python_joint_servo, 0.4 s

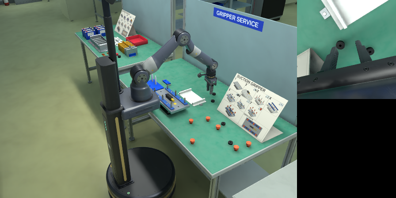R joints 10 59 70 0 50 4, 590 -98 88, 0 0 -100, 24 97 0, 44. Torso joints 582. Base. Camera -576 -1429 1140, 37 76 -54, 88 -46 -5
arm.servo_j([0.183, 1.035, 1.226, -0.002, 0.880, 0.062])
arm.gripper.move(0.044)
torso.move(0.582)
base.move(0.000, 0.000, 0.000)

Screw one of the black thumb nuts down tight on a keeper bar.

arm.servo_j([0.127, 1.162, 0.997, 0.002, 0.985, -0.512])
